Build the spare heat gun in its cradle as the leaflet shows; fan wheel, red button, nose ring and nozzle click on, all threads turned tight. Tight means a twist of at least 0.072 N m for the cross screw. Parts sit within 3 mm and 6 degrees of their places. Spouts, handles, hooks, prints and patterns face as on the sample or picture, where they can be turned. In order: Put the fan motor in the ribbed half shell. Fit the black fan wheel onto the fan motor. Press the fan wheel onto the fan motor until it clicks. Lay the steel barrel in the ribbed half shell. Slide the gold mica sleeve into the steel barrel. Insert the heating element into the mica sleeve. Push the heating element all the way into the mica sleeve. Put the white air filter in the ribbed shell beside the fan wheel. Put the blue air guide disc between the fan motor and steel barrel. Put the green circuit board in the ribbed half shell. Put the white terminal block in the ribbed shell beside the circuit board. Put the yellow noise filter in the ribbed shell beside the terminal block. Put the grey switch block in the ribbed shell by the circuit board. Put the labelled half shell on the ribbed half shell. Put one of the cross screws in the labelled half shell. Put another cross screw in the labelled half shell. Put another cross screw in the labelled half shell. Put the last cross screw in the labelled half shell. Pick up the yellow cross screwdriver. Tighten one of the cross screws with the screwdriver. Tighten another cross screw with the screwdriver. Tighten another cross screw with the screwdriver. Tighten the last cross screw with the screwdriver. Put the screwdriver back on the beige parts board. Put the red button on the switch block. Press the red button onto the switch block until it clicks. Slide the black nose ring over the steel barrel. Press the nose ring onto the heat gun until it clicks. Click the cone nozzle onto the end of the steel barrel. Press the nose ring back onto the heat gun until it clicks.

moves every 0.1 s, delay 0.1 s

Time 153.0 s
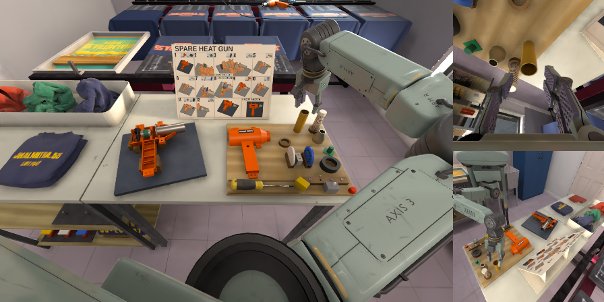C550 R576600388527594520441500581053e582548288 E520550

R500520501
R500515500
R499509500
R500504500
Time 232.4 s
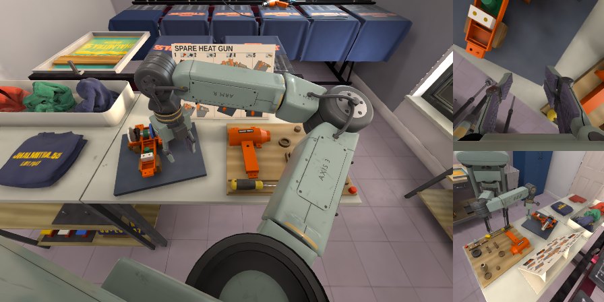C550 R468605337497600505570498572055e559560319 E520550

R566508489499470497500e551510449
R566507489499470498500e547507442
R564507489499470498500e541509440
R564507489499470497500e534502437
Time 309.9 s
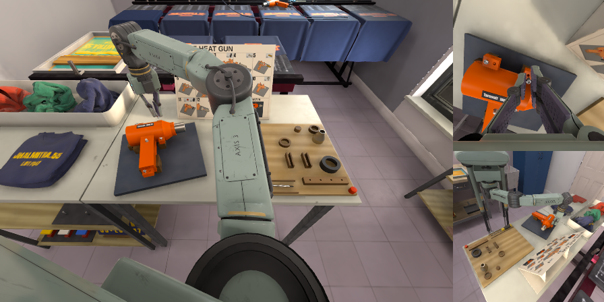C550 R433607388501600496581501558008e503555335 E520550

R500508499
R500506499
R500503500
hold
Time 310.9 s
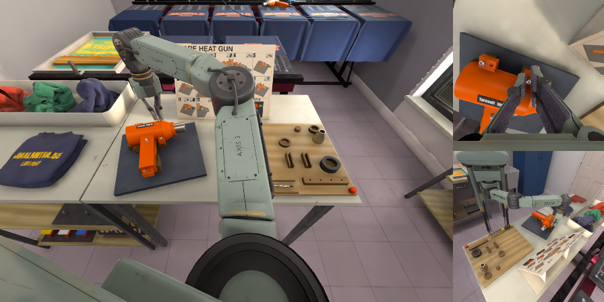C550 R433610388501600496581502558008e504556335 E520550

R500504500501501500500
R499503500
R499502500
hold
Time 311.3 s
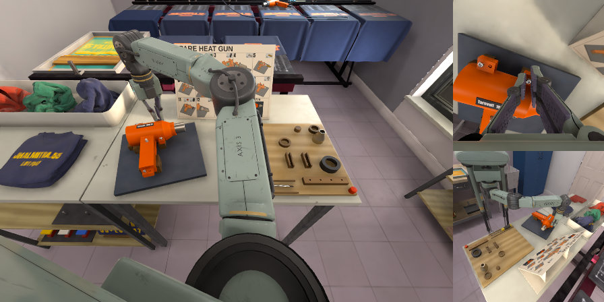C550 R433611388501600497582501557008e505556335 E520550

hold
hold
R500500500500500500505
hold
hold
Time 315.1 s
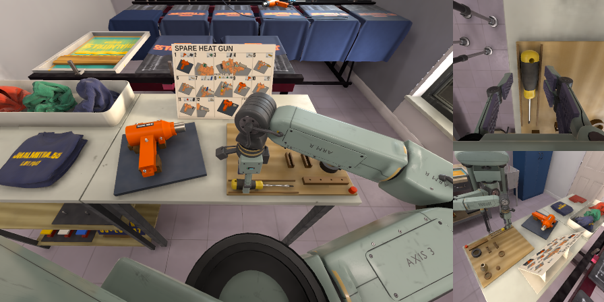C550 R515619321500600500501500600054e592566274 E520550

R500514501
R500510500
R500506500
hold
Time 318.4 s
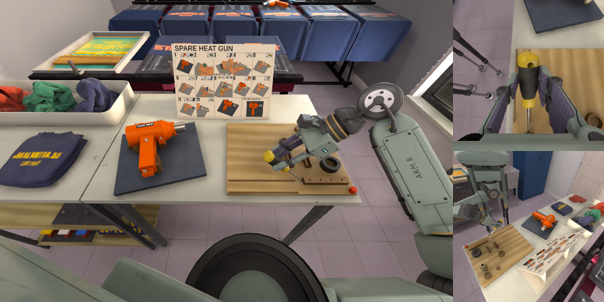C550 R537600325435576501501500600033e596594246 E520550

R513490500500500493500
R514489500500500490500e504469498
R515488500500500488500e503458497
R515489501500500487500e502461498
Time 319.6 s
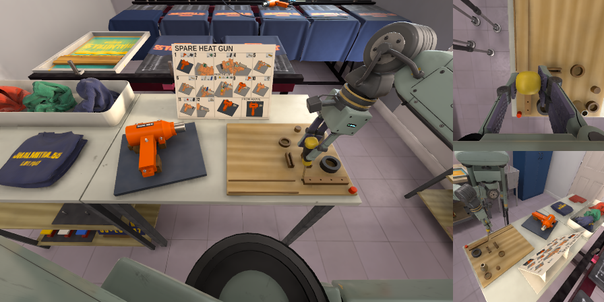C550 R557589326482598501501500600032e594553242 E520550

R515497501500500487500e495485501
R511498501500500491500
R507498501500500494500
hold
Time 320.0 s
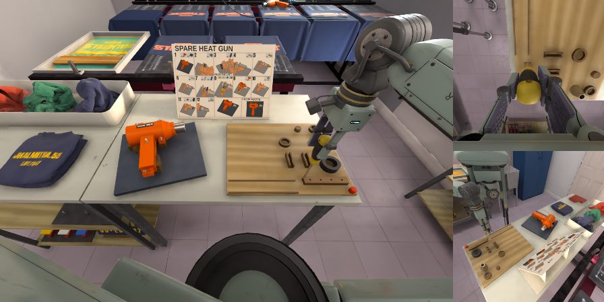C550 R562588327498600500501500600032e592547243 E520550

hold
R500500500500500499500
hold
R500499500500500500490
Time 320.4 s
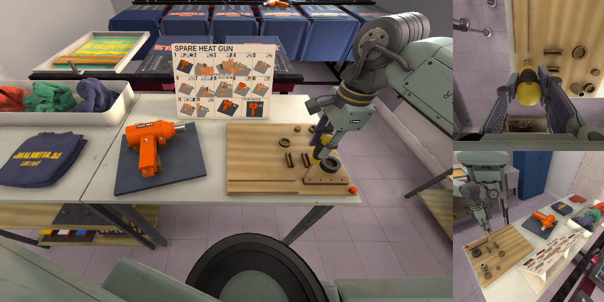C550 R563587327500600500501500600031e591546243 E520550

R500497500500500500490
R499495500500500500490
R496490500
R493485500
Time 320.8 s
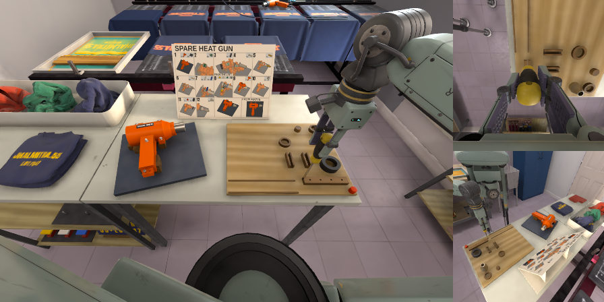C550 R563586327500600500501500600031e591546243 E520550

R485484500500497500500
R474485500500492500500
R460488499500487500500
R449492499500484500500
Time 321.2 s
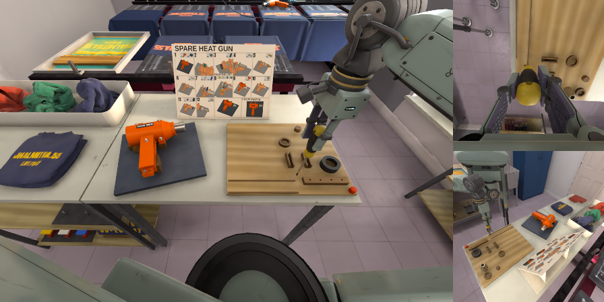C550 R554579327500600501493499600031e590542246 E520550

R440494499500481500500e493488529
R437495499500480501500e490487534
R435495499500479501500e488487538
R434495499500479501500e487495550
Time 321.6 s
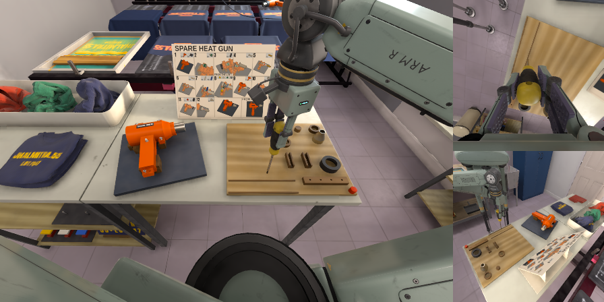C550 R528576326500600501465499594031e587537258 E520550

R433495500500479501500e484501558
R434495500500479501500
R435495500500479501500e470499559
R434495499501479501500e464501560
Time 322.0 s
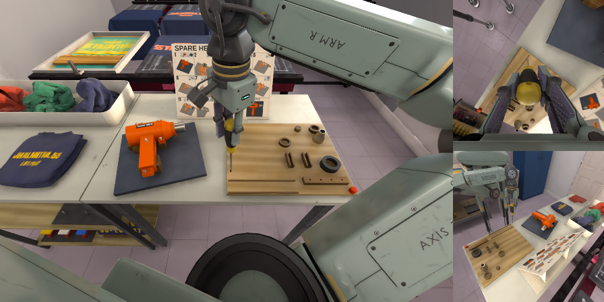C550 R499574326500600501437500578031e578534281 E520550

R435496499501479501500e458501557
R435495500500479500500e451504556
R434495500500479500500e445500549
R435496499501479501500
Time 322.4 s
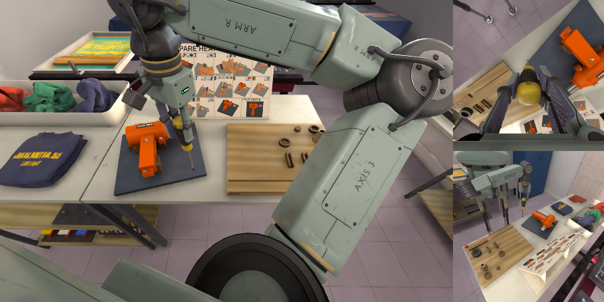C550 R470572325500600501416500554031e560534306 E520550

R440495499501481501500
R447496500501483501500e448508529
R457497500501486501500e456512524
R466498500500489501500
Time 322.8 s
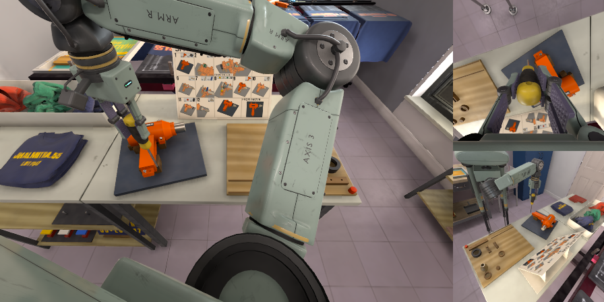C550 R448571325500600501405499532031e536534321 E520550

R478498500500493500500
R487499500501496500500
R494499501
R499499500500499501500
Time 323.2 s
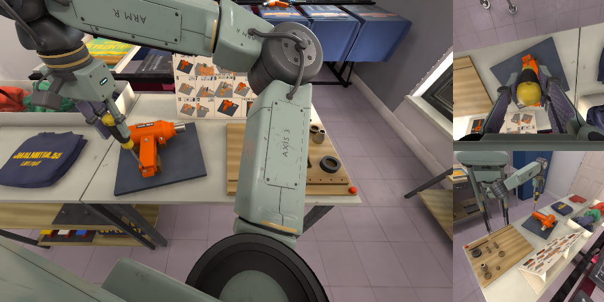C550 R437570325500600502402499520031e524535325 E520550

hold
R500500500
hold
R500504501499500500500
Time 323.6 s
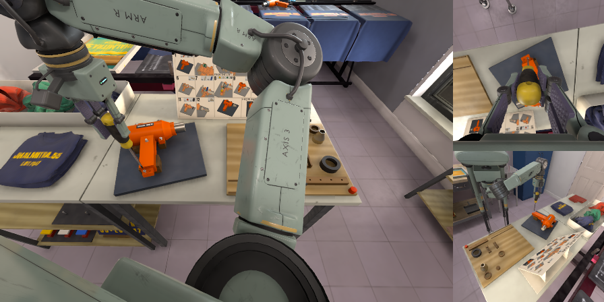C550 R437570325499600502402498519031e524535325 E520550

R501507502498501500500
R501507501
R501505500
R500504500
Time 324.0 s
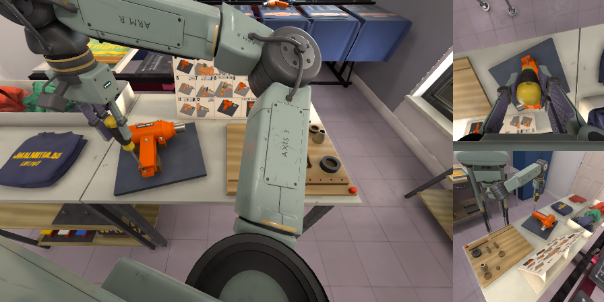C550 R437572325499600500402499520031e524537326 E520550

R500503500
R500503500
R500503500
hold
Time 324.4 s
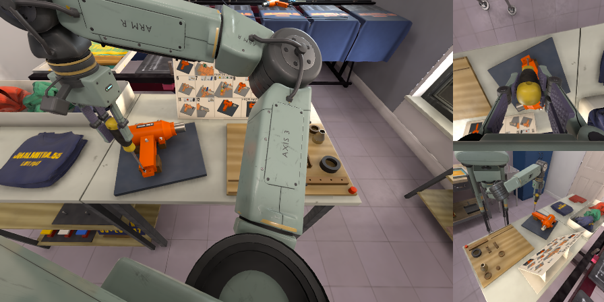C550 R437573325498600500402498520031e525537326 E520550

hold
R500504501500512500500
R499504501500525500500
R499504501500540500500e501497498
R499504501500551500500e498503502
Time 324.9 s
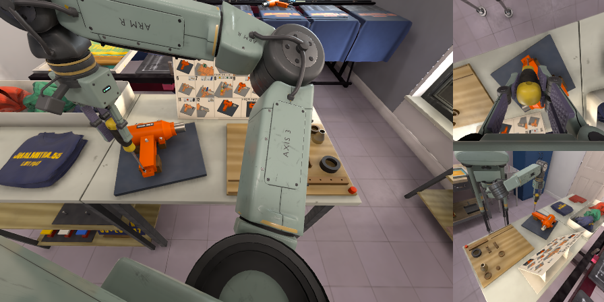C550 R437573326499600501407498537031e525535325 E520550

R499504502500555500500e498501501
R499503502500557500500e498501501
R499503502500557500500e498501501
R499503502500558500500e498499500
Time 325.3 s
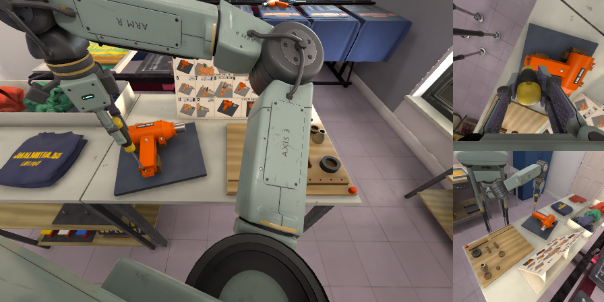C550 R436574326499600501461499592031e524535325 E520550

R500503502500558500500e498501501
R500503502500556500500e499500500
R501503502500557500500e499500500
R501503502500558500500e499504502
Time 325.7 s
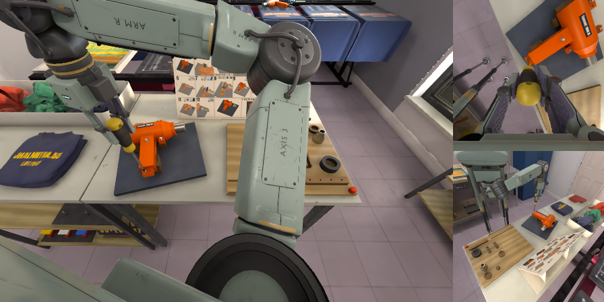C550 R436574327501600501543499590031e523535325 E520550

R502503502500556500500e500500500
R502503502500557500500e501500500
R502503501500557500500e501500500
R502503501500557499500e501499499
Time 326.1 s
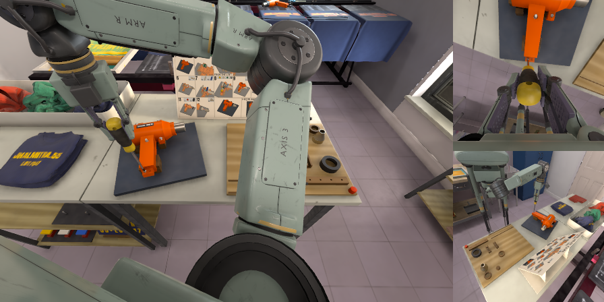C550 R437574327501600500597499526031e524535325 E520550

R502503500500557499500e501503501
R502503500500554499500e503500500
R502503500500546500500e502504502
R501503500500532500500
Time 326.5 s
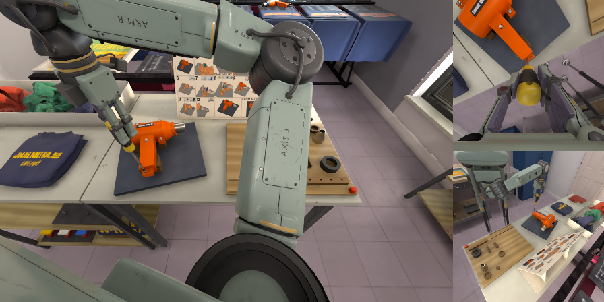C550 R437574327501600499584498445031e524535325 E520550

R500500500500514499500
R500497500500497499500e498502502
R500495500500484500500e496508505
R500495501500474500500e495511507
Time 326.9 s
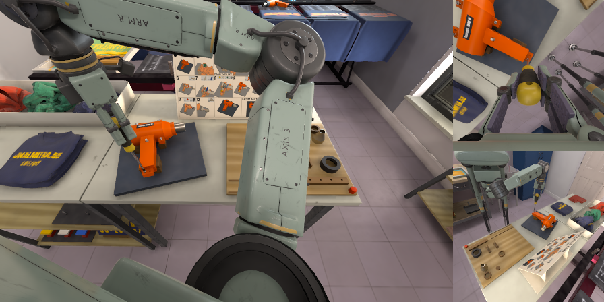C550 R438573327501600499569498427031e524535325 E520550

R499498501500461500500e494510506
R498500500500449500500
R498500500500445500500
R498500500500442500500e494508505
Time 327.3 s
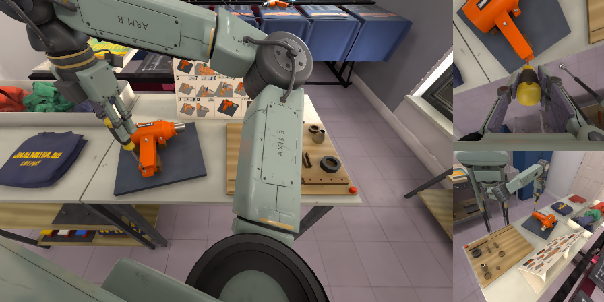C550 R437572327502600500597498475031e522540328 E520550

R498500500500442500500e498499500
R498500498500443500500e499499500
R498500498500442500500e500499500
R499500499500442500500e499502501
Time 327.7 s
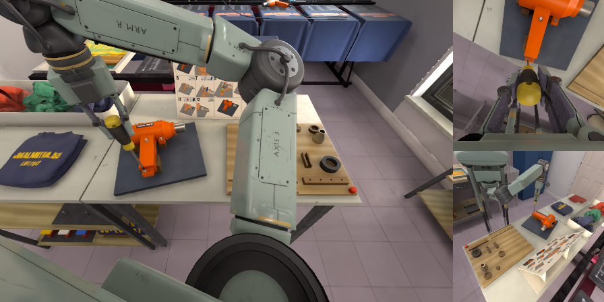C550 R436572327501600501582498558031e520542329 E520550

R500500499499443500500e501501500
R500500498499443500500e501501500
R500499498500443500500e501501500
R500499498500442500500e503497498
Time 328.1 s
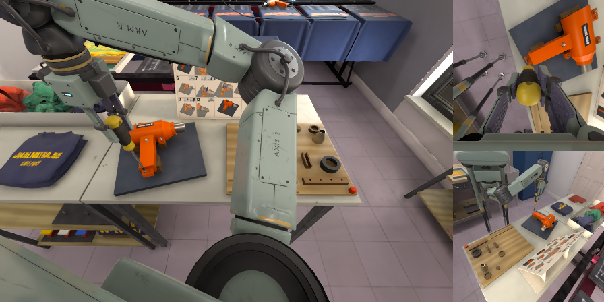C550 R436572326500600501509499600031e521543329 E520550

R501500498500443500500e502501500
R502500498500443500500e503502501
R502500499500442500500e503501500
R502500500499442500500e502502500
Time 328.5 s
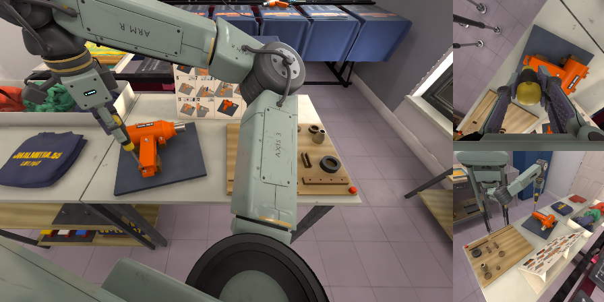C550 R436572326499600501430498571031e522543329 E520550

R502500500499442500500e502500499
R502500500500442500500e500502501
R502500500500443500500e500502501
R501500500500444500500e500502501
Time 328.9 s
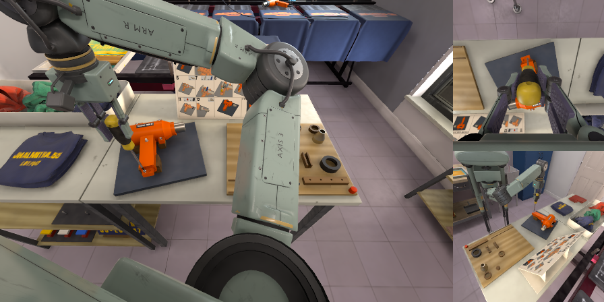C550 R437572326498600499400498493031e523544330 E520550

R501500501500454500500e501497499
R501501501500467500500e503494497
R501503501500483500500
R500503500
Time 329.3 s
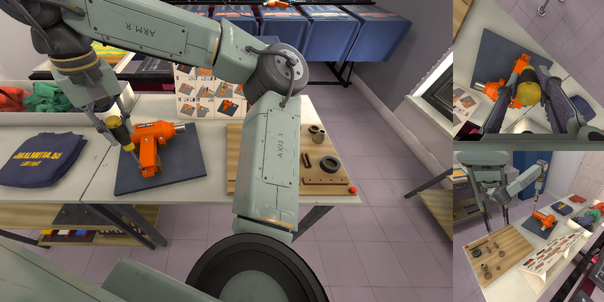C550 R438573326499600498427498432031e523543329 E520550

R500504500500499500500
R500504500
R500503500
hold
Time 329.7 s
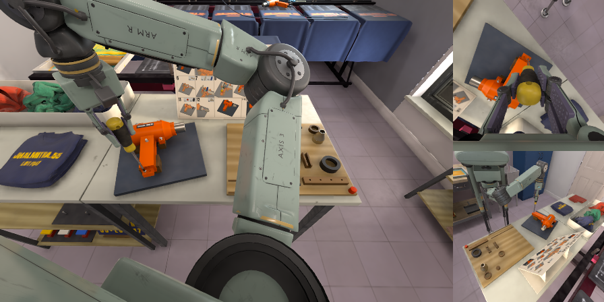C550 R438574326499600499431498428031e524544329 E520550

hold
R499503500500512500500
R499503499500526500500
R498504499500541500500
R498504500500553500500
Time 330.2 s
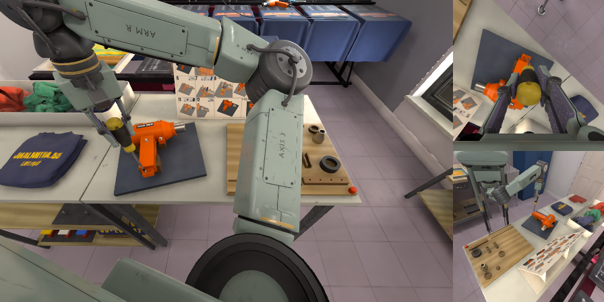C550 R437574326499600499419498442031e524542328 E520550

R498504500500558500500e504486492
R498504500500559500500e500497498
R498504501500558500500e499499500
R498504501500558500500e499501501
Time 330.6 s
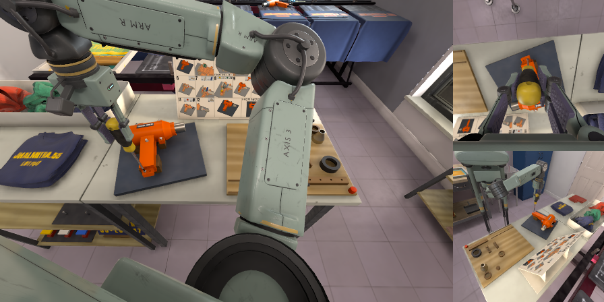C550 R437574325499600500402499520031e525535325 E520550

R498504502500560500500e498503502
R498504502500561500500e498502501
R499504502500558500500e499501501
R499504502501559500500e499503502
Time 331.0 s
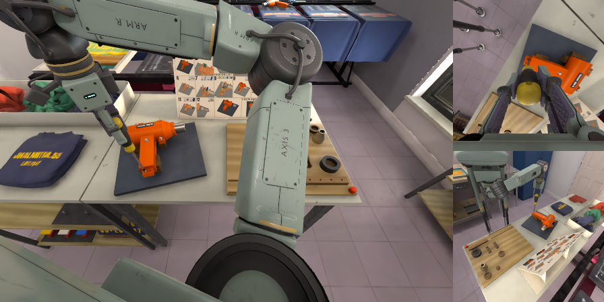C550 R436574326500600501453499588031e524535325 E520550

R500504502501559500500e500499500
R500504503500559500500e500499500
R501504503500559500500e500503502
R501504502501560500500e501500499
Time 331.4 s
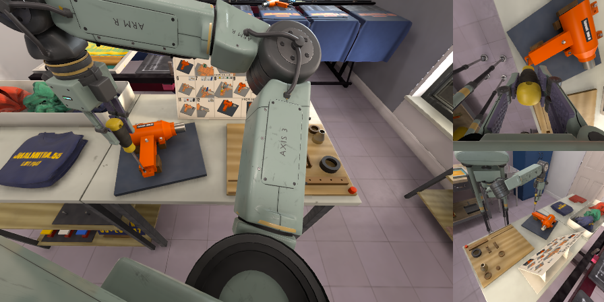C550 R436574327501600501537499593031e523535325 E520550

R502504502501559500500e502500499
R502504502500560500500e501504502
R502504502500560500500e502500500
R502504501500558500500e502500499
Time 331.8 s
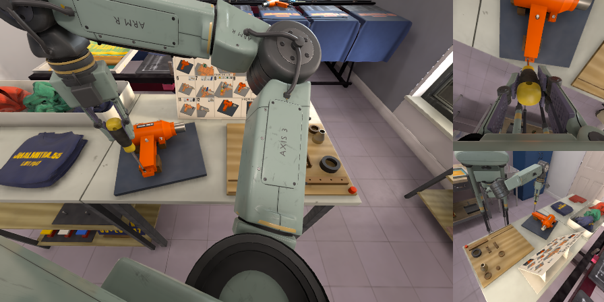C550 R436574328502600500596498529031e523535325 E520550

R502504500501558500500e503502500
R502504500500558500500e503501500
R501504500500548500500e503497498
R501503500500533500500e501505503
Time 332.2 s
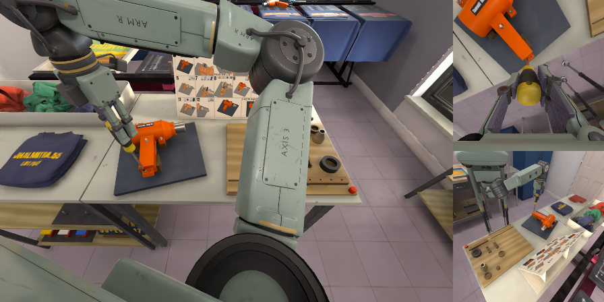C550 R437574327501600499585498447031e524534325 E520550

R500500500
R500497501500499500500e497507504
R500496501500485500500
R499496500500474500500
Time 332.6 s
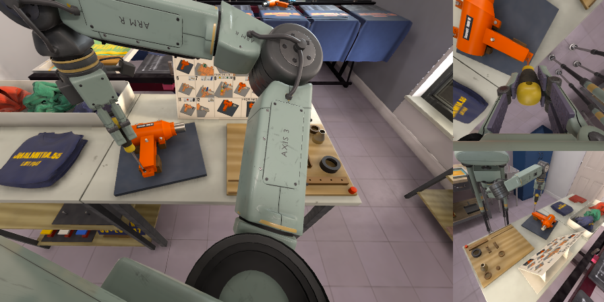C550 R438573327501600498568498427031e524536326 E520550

R499498500500460500500e494509506
R498499500500448500500
R498500500500444500500e493512507
R498500500500443500500e495507504
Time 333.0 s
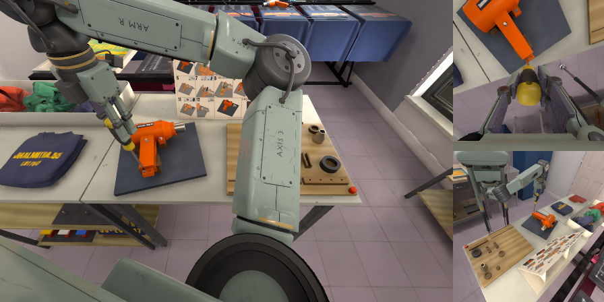C550 R437572327502600499597498476031e522541329 E520550

R498500499500443500500e499500500
R498500499500443500500e498502501
R499500499500443500500e500500500
R499500499500443500500e500500500
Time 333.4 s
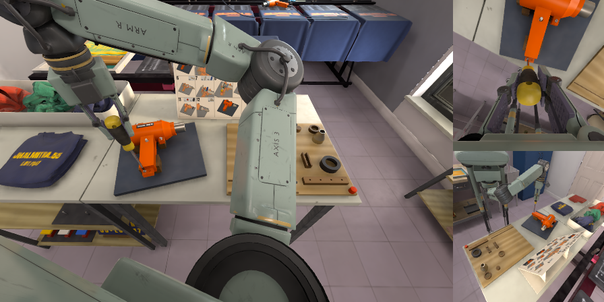C550 R436572327501600501581498558031e520543330 E520550

R499500498500443500500e501500500
R499500498500443500500e502500500
R500500498500443500500e502501500
R501500498499443500500e503499499
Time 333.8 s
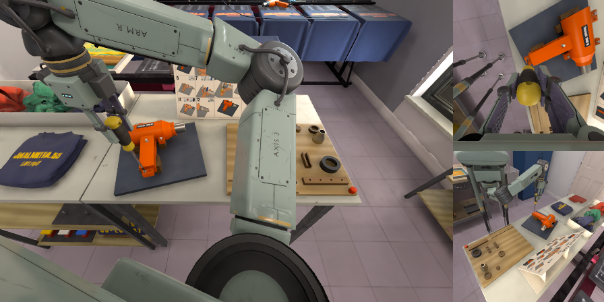C550 R436573327500600502519498598031e521543330 E520550

R501500498499443500500e503499499
R502499499500442500500e502501500
R502500499500443500500e502502500
R502500499500442500500e502501500
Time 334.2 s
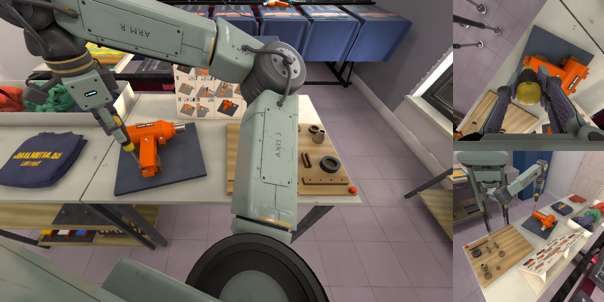C550 R436573326499600501430498572031e522543329 E520550

R502500500500443500500e502501500
R502500500500443500500e502500500
R502500500500443499500e500500500
R502500500500445499500e501499499
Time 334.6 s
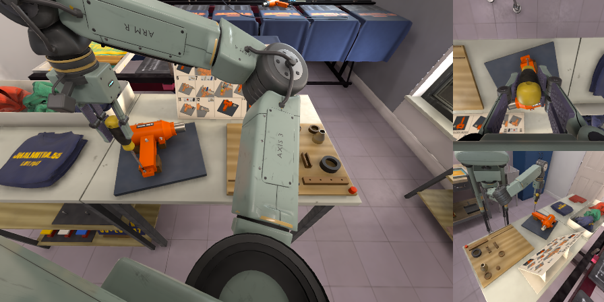C550 R437573326498600500400498493031e523544329 E520550

R501500501500455500500e500503501
R501501501500466500500e501502501
R500503501500481500500e503496498
R500503500e504492496
